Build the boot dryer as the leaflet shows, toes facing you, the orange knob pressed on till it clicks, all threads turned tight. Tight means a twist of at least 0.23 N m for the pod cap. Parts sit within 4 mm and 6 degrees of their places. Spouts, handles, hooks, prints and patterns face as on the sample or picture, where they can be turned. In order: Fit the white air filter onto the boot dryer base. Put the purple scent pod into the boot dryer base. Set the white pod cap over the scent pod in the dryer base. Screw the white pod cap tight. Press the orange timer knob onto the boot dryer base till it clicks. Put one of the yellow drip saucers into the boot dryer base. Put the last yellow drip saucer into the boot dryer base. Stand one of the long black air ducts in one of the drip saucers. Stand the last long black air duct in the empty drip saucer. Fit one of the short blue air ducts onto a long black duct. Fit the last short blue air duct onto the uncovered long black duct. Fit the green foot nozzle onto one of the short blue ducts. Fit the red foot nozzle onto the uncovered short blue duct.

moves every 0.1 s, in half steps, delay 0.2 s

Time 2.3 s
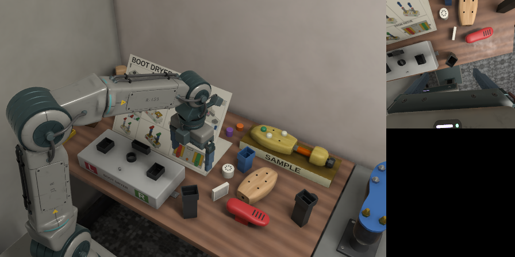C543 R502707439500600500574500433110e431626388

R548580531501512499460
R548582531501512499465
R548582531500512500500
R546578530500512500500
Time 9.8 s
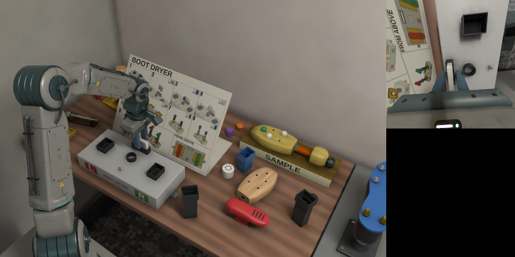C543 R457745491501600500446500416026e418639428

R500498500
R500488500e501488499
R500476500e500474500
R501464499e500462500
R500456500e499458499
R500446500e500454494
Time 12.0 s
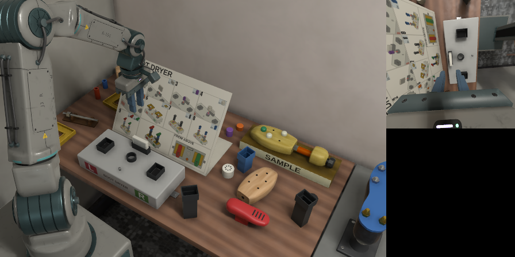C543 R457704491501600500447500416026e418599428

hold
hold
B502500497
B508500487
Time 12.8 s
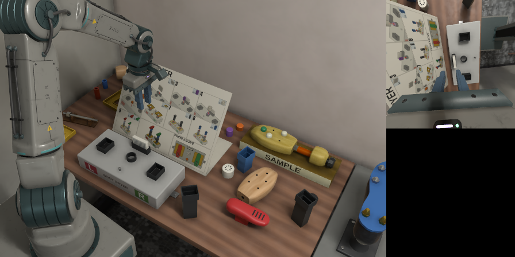C543 R470703493501600500440501420026e426597433

B543497430
B543497431
B541497435
B536498442
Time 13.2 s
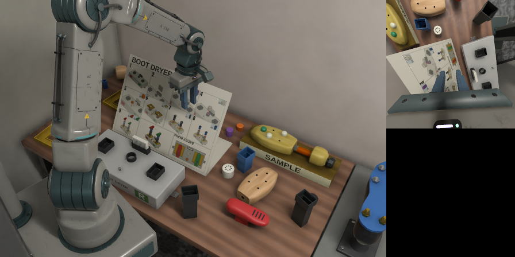C543 R507703492501600500425500434026e452597443

B529498454
B521499467
B512499483
R496498502
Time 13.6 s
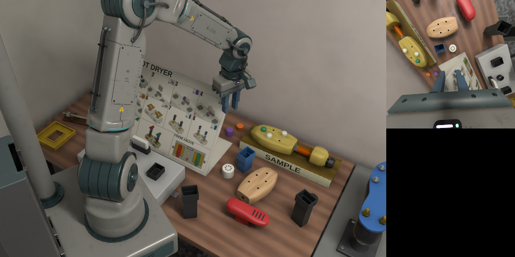C543 R533703487500600500416500446026e471597447

hold
hold
R501500499
hold
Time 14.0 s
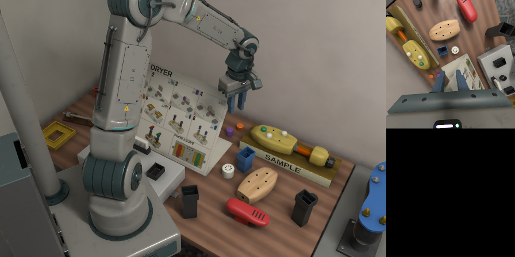C543 R534703488501600500416500446026e472597447

hold
hold
hold
R516510507501484501500 B500500500
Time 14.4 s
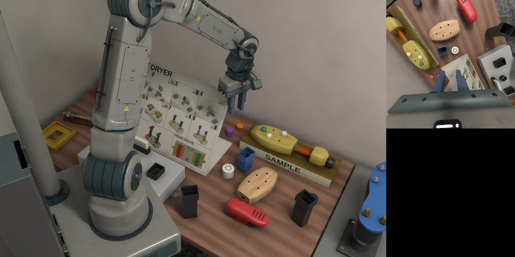C543 R534703487501600500416500446026e472597447

R530520515504470504500
R546534524506464506500
R553542531504464504500
R555550538504464504500
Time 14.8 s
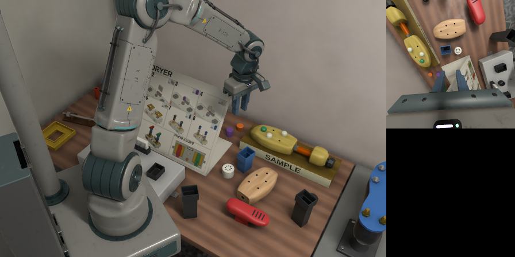C543 R540707490498600502427500432026e478600451

R552554544504464504500
R544560547504464504500
R532564550506464506526
R518568553504464507500
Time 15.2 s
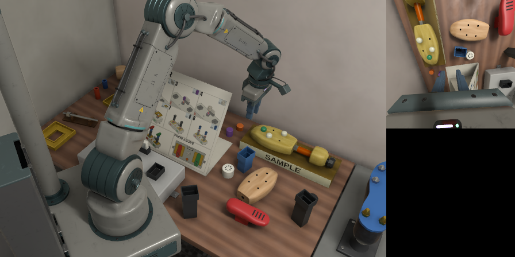C543 R551719500494600503448500415026e492612459

R503568555503464506500
R485566557503464506500
R472564556503464506500
R459560552502464504500
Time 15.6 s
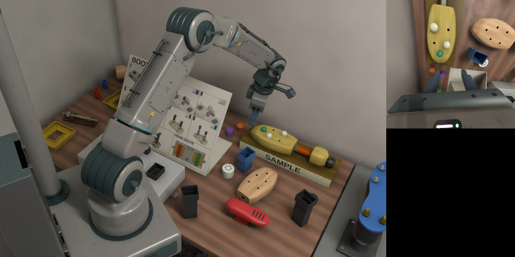C543 R552734512488599503473500404052e501625467

R452556548502464504500
R449546542502464507500
R451540534502466507500
R461528526500466506500
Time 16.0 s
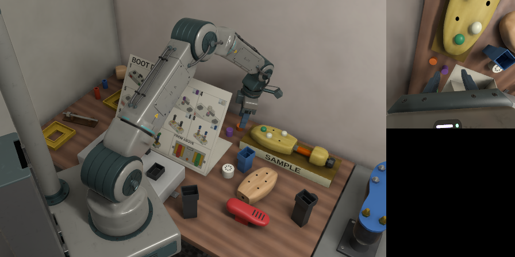C543 R542746522483599499501500400052e502635473

R472518518500466506500
R485510507500478503500
hold
hold
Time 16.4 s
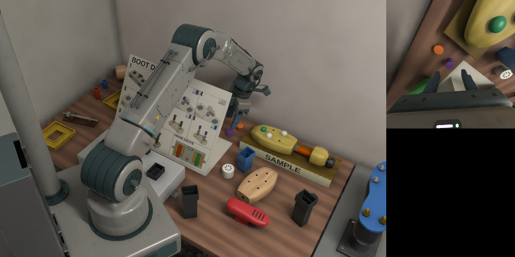C543 R536751526480598495523500403052e501640476

hold
R501514501
R500528503
R499538501
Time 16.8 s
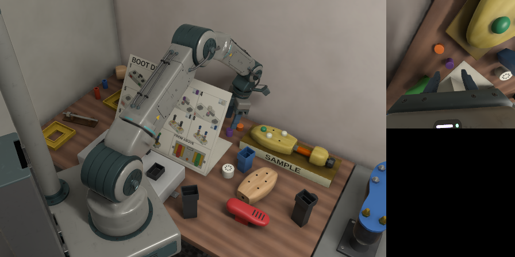C543 R536751526480598495523500403052e501640476

R499538501
R500532500
R500524500
R501516499
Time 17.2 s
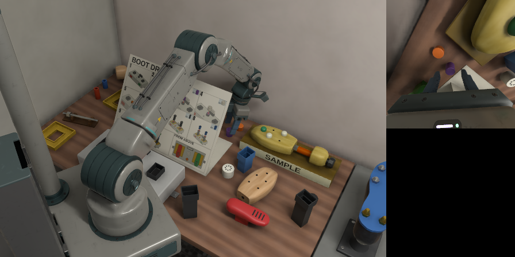C543 R535759527480598495523500403052e503646478

R501510499499500501472
R500506500
hold
R500504500501500499497
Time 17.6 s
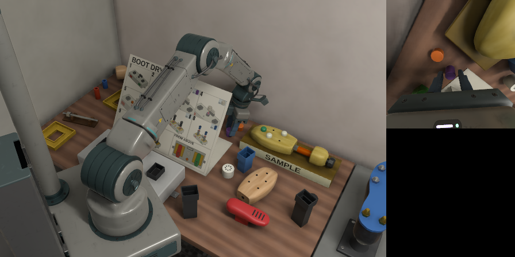C543 R536762527480598495523500403026e503648479

hold
hold
R503480500
R510456498
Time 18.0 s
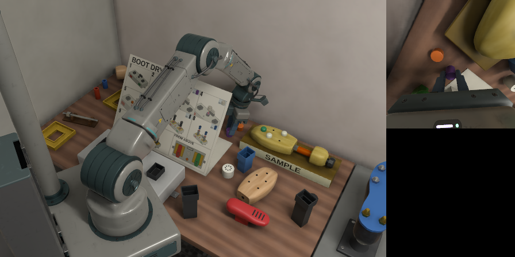C543 R536762527480598495523500403025e504648479

R530432492
R546422486
R555416477
R551414466
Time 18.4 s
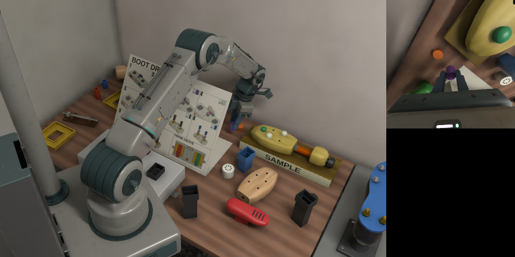C543 R541749525480598495523500403025e504641475

R541414454e503450467
R530418443e496442463
R511424433e489432456
R494430422e479424450
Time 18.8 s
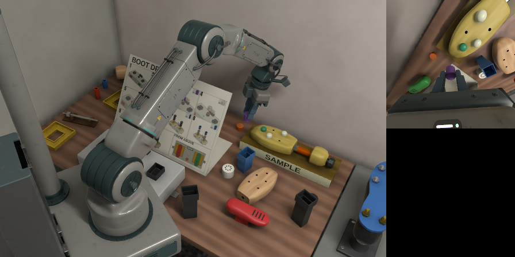C543 R550731516480598495523500403025e505630467

R472440419
R454452421
R439466422499502501500
R429478427
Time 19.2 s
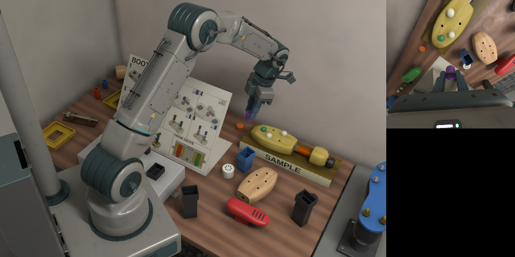C543 R546718499480598496523500403025e499613456

R419488434
R412494439
R408502446
R407508453
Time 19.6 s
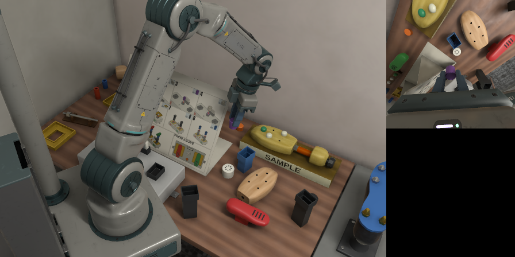C543 R528715484480598496522500402025e488600445

R403512460
R400516466
R399522473
R400526480
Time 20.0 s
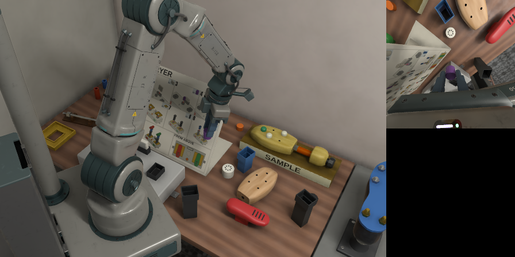C543 R507717475480598496522500402025e478593437

R401528486
R401530491
R400532498
R400534504
